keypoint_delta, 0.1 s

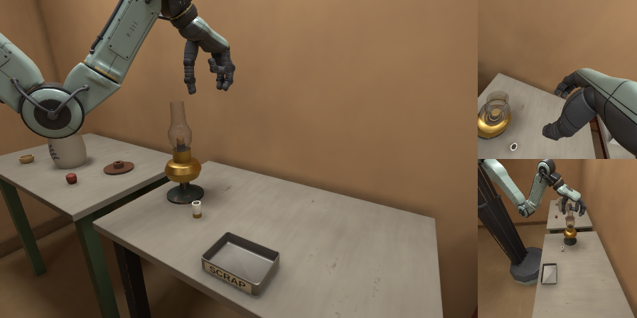R -83 87 736, 1 100 0, 74 -1 68, 80, tips 20 5 149, 30 103 150, 8 106 150, -13 48 80. Camera 463, 0 38 92, 100 1 0

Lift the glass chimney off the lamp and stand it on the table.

R454495528504500506493501496t500504500i501497500m500495500r500500500
